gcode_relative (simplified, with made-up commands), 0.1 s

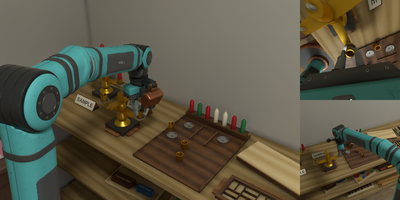R 613 238 121, 0 0 -100, 99 -13 0, 25. Camera -80 -537 782, 60 62 -51, 71 -70 -2

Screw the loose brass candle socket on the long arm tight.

G91 G1 X0.0 Y0.0 Z0.0 A0.0 B0.0 C-11.9 S0.0
